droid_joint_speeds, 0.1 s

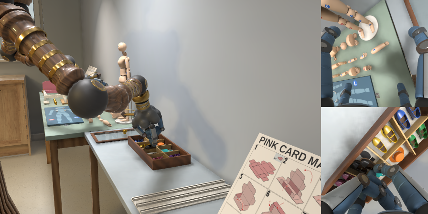R joints 49 52 -102 108 40 -75 59, 641 -77 70, 28 17 -94, 96 4 29, 0, tips 0 35 114, 10 0 179, 0 -8 139, -8 1 180. L joints 107 69 -129 144 8 -81 165, 447 467 180, 52 35 -78, 45 -89 -10, 195, tips 0 110 179, 110 0 179, 0 -110 179, -110 0 179. Torso joints 460. Base. Camera 278 -1301 500, 30 93 -21, 95 -31 0

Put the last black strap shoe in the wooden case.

[-0.01, -0.07, -0.05, -0.10, -0.07, 0.08, -0.03, 1.00, 0.000, 0.000, 0.000, 0.000, 0.000, 0.000, 0.000, 0.000, 0.000, 0.000, 0.000, 0.000, 0.00, 0.00, 0.00, 0.00, 0.00, 0.00, 0.00, 0.00, 0.000, 0.000, 0.000, 0.000, 0.000, 0.000, 0.000, 0.000, 0.000, 0.000, 0.000, 0.000, 0.000, 0.000, 0.000, 0.00]
